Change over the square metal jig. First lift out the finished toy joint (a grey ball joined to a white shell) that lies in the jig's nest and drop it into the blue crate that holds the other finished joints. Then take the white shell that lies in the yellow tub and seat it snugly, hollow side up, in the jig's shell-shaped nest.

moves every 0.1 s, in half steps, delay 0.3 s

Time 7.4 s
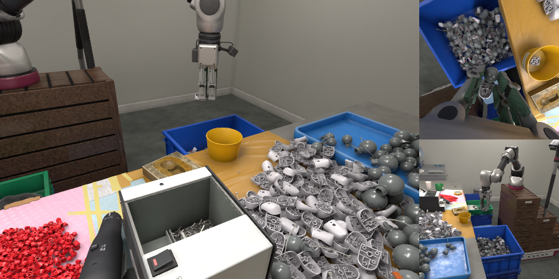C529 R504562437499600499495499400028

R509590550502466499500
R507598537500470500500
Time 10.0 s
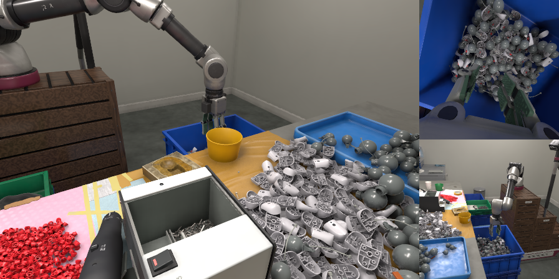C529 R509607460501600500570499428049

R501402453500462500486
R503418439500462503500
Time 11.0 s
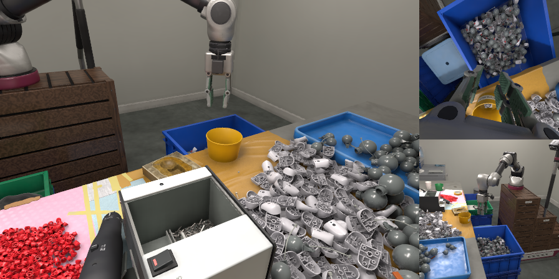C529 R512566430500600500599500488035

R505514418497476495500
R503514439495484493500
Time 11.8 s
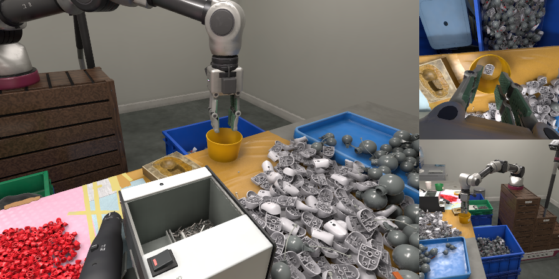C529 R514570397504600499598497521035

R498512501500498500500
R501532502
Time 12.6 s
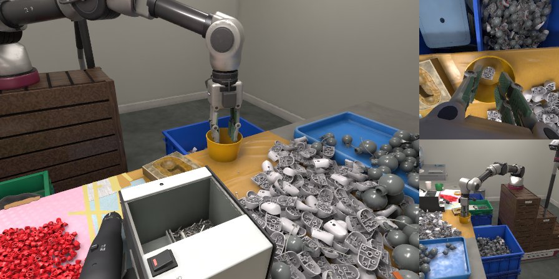C529 R515580397504600498597496522035

R497510500
hold
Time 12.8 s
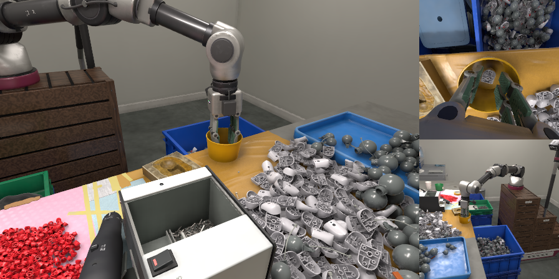C529 R515584397504600498597497522036

hold
hold
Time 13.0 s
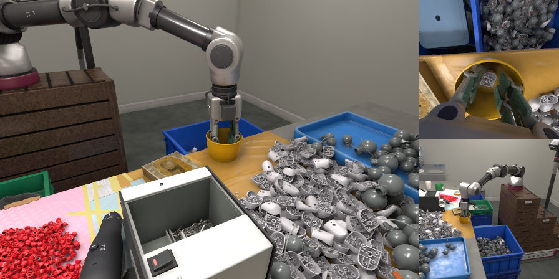C529 R515588397504600498597497522036

R498496501500500500487
hold
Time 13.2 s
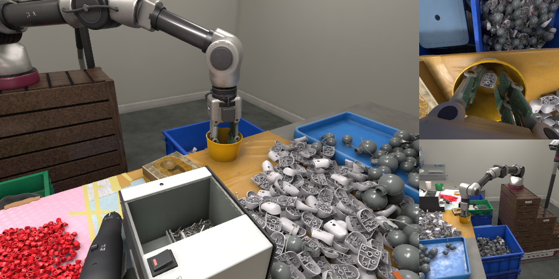C529 R515588397504600498597496522036

hold
hold
hold
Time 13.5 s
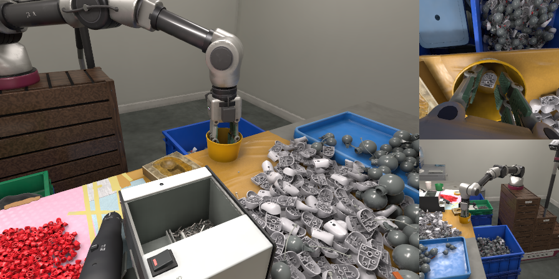C529 R515588397504600498597496522036

hold
hold
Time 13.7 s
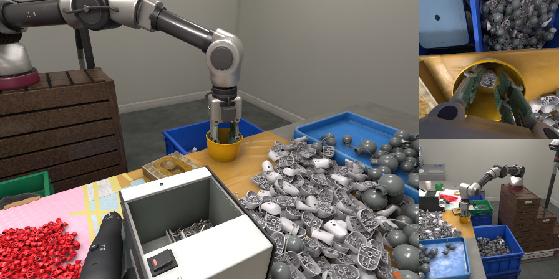C529 R515588397504600498597496522034

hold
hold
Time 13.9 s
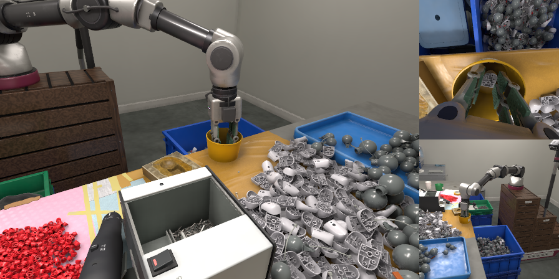C529 R515588397504600498597496522027

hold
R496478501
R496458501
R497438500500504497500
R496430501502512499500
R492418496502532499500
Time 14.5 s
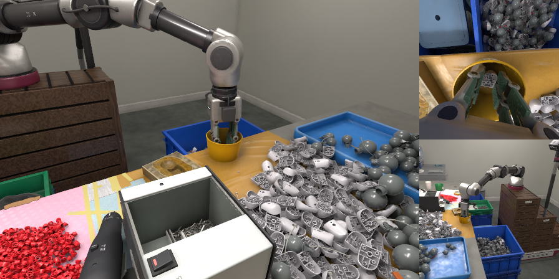C529 R515587397504600498597497522027

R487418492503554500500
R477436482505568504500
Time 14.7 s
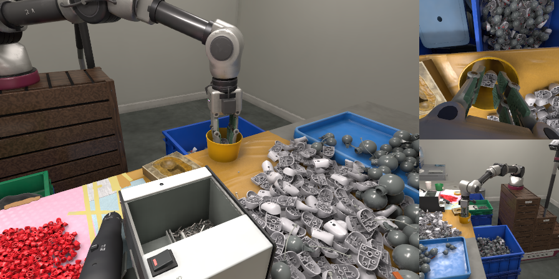C529 R515581397505600498598496521028

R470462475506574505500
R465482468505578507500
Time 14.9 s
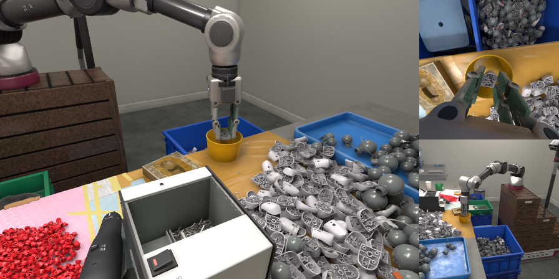C529 R515573397505600498599495511028

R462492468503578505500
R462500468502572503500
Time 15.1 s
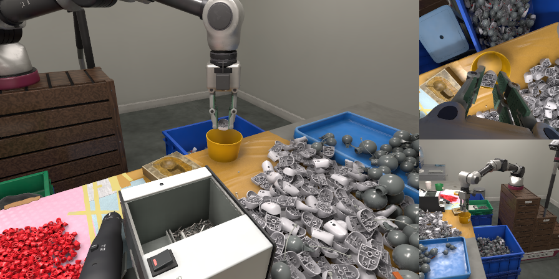C529 R513566395504600499599496486028

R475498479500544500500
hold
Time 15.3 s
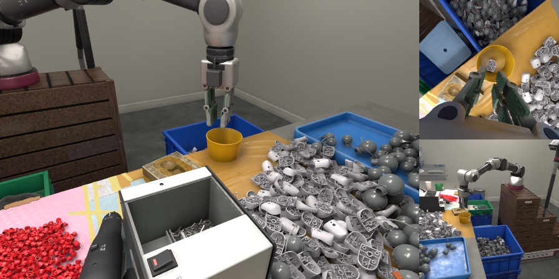C529 R509564392502600500591498458022

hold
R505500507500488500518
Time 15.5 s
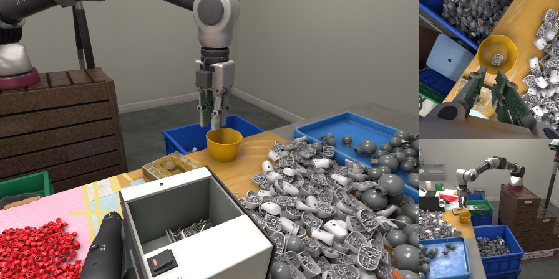C529 R506565388501600500576500435022

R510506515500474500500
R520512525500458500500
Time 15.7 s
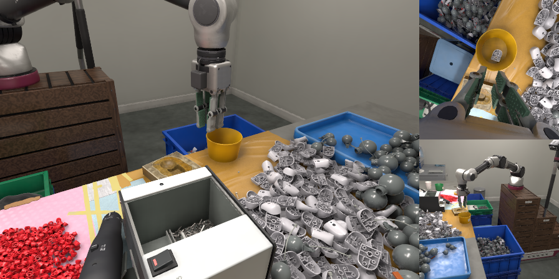C529 R505565388501600500572500430022

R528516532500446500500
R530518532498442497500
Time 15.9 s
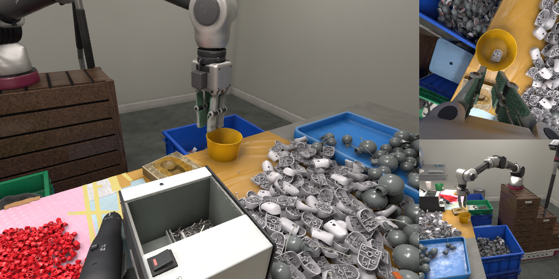C529 R505565388501600500574500433022

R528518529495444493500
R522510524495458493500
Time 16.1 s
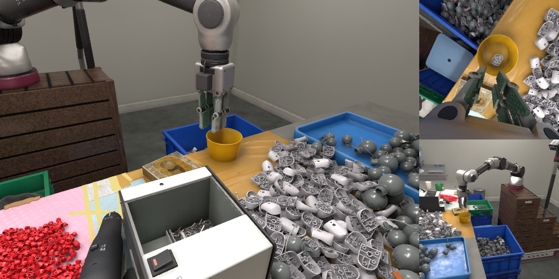C529 R507566390501600500583500444032

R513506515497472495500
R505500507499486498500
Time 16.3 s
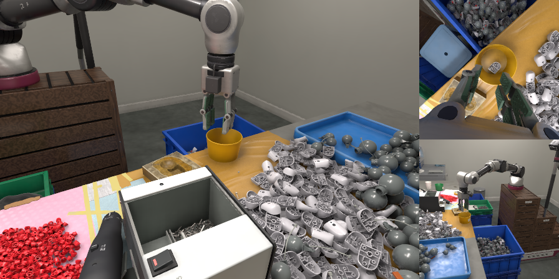C529 R510568393501600500591500458040

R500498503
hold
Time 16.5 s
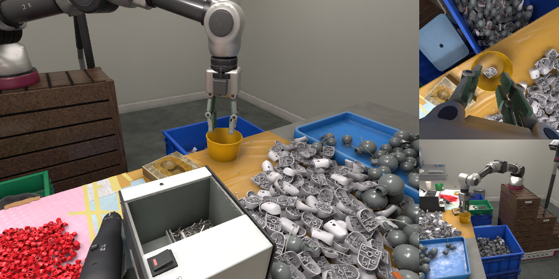C529 R514571396503600499598497480040

hold
R498510501
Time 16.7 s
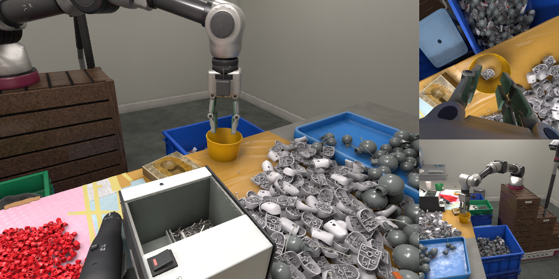C529 R514571397504600498599496486040

R500528503500504497500
R500544503
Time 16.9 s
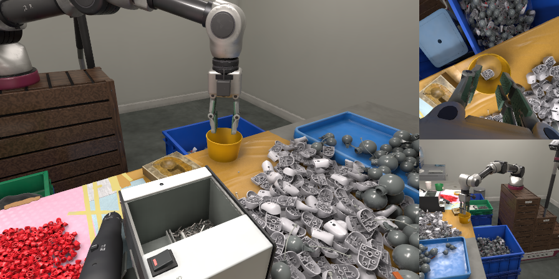C529 R514571397504600499599496486040

R498548501500502500500
R498546501500502500500
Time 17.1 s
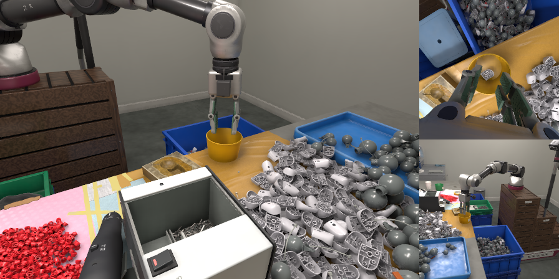C529 R515572397504600499599496486040

R498536501
R497522500
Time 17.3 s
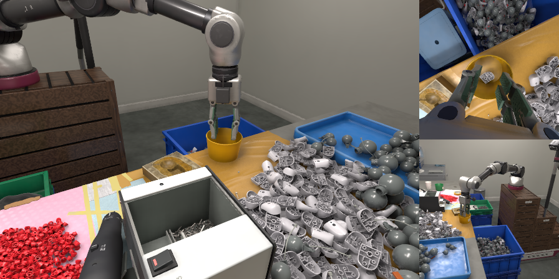C529 R515577397505600499599495484040

R497516500
R498512501
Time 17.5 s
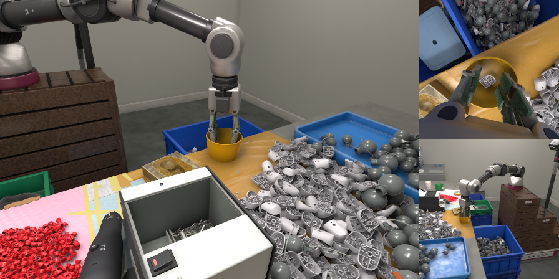C529 R515582397504600499599496484040

R498512501
hold
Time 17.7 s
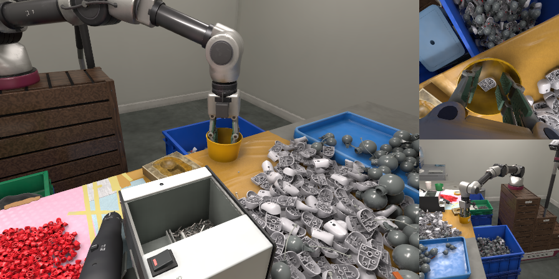C529 R515586397504600499598495483040

hold
R497500500500500500490
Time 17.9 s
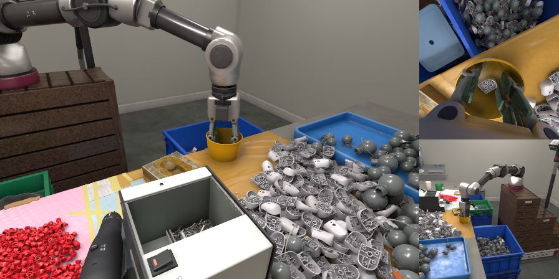C529 R515587397504600499598495483040

R497500500500500500490
R497500500500500500490
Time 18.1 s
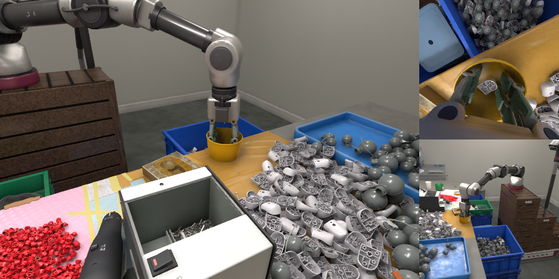C529 R515588397505600499598495483040

hold
hold
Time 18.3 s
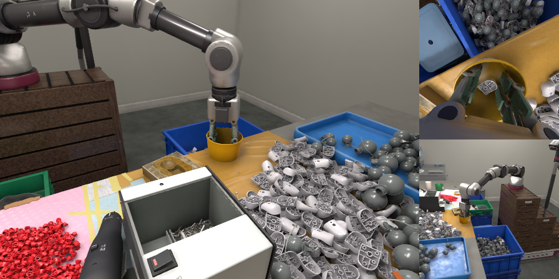C529 R515588397505600499598495483040

hold
hold
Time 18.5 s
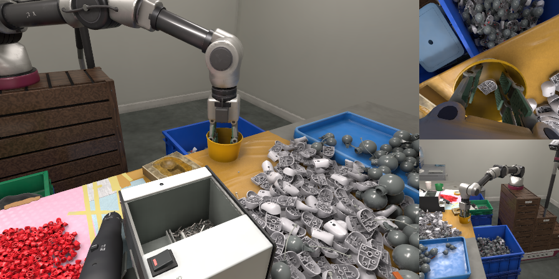C529 R515589397505600499598495483038

hold
R497482502
R497462502
R498440501499502498500
R494430499500506500500
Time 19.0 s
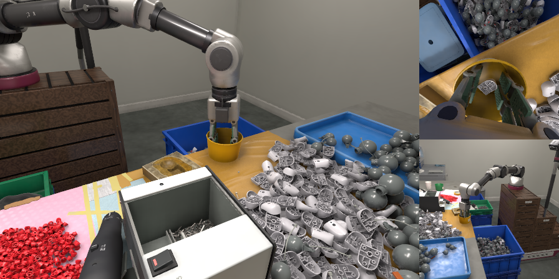C529 R515588397504600499599495483038

R491416494501522502500
R484412487503540500500
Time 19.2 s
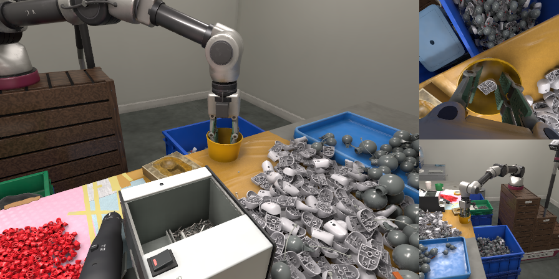C529 R515585397505600499598495483038

R470432472503558505500
R457462457506570508500
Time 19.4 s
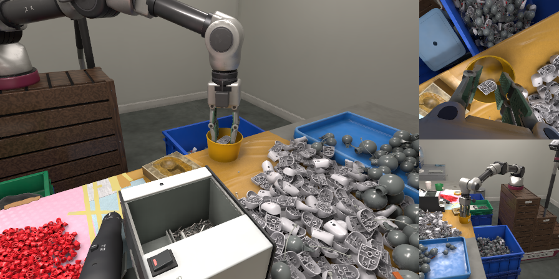C529 R515576397505600498598495480038

R449488445505574507500
R447496442502574503500
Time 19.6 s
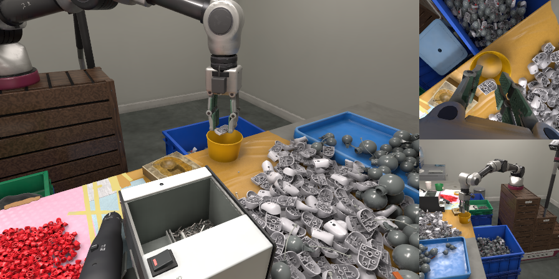C529 R514569396505600498595495468038

R446502441501574502500
R447504442500576500500
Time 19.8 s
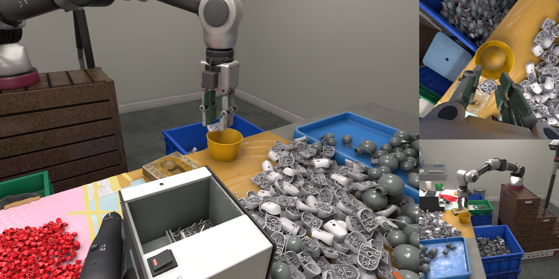C529 R510565392501600499583498445038

R448508444500576500500
R450512447500574500500
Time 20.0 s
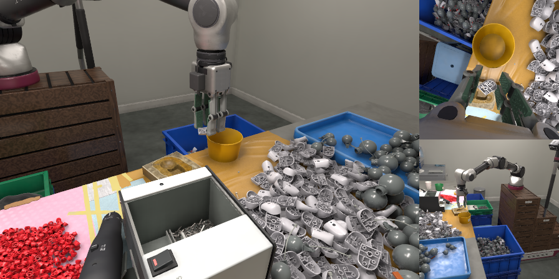C529 R503565384500600500560500420038

R456524455500566500500
R467532464498556501500
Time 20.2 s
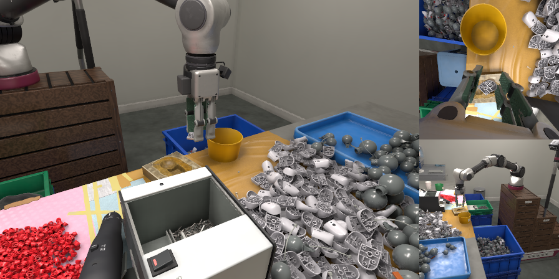C529 R497566378500600500535500406038

R479534478498538501500
R489528491500522500500
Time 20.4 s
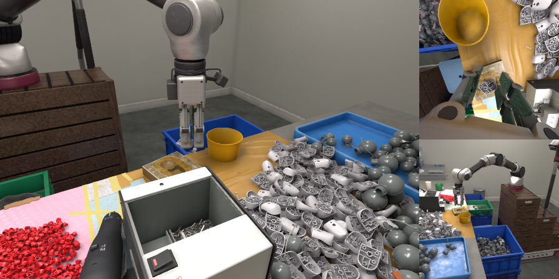C529 R492568372501600500508500400038

R496514498499510498500
hold
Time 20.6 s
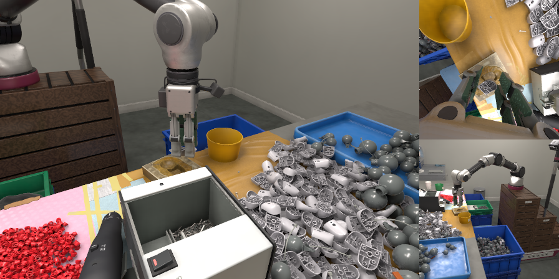C529 R489573369500600500490500401038

R498496501500500500500
hold
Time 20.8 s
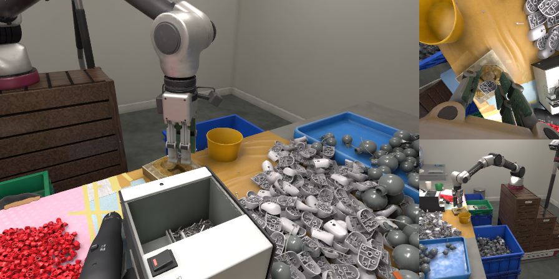C529 R489576368500600500483500401038

hold
R498508501
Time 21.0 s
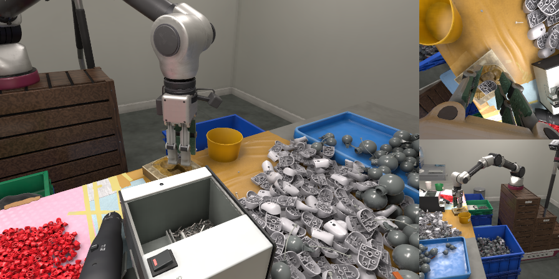C529 R489576368500600500483500402038

R498520501
R498524501
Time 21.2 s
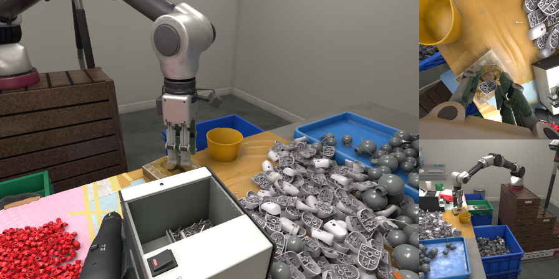C529 R489576368500600500483500402038

R498518501
R498514501
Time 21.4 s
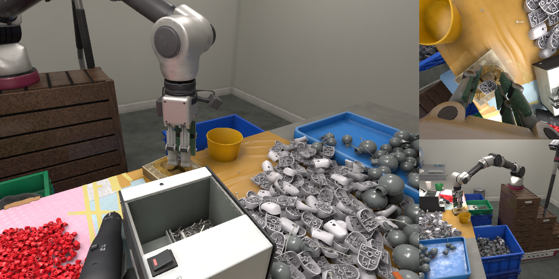C529 R489578368500600500483500401038

R498512501
R498510501
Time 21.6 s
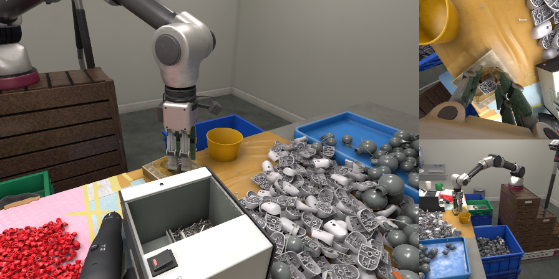C529 R489580368500600500483500401038

R498510501
hold
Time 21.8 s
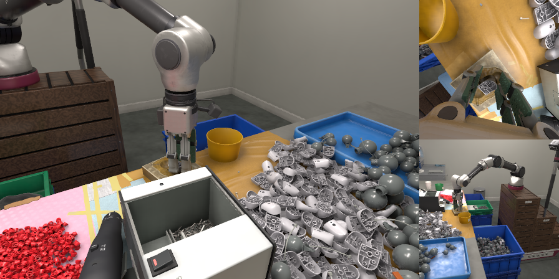C529 R489582368500600500483500401038

hold
hold
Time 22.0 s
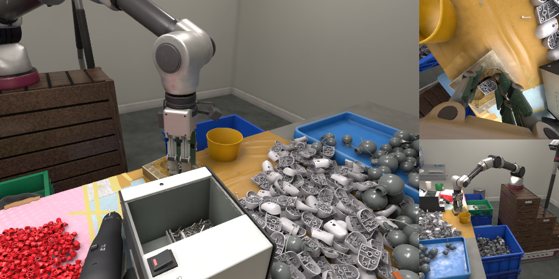C529 R489584368500600500483500401038

R498496501500500500511
hold
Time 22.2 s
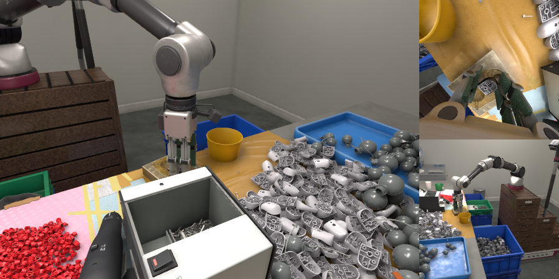C529 R489584368500600500483500401038

hold
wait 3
R497488500
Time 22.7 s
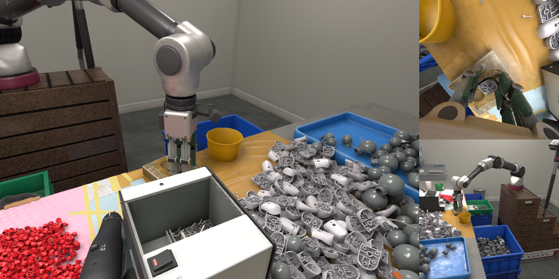C529 R489584368500600500483500401038

R497474500
R497452502
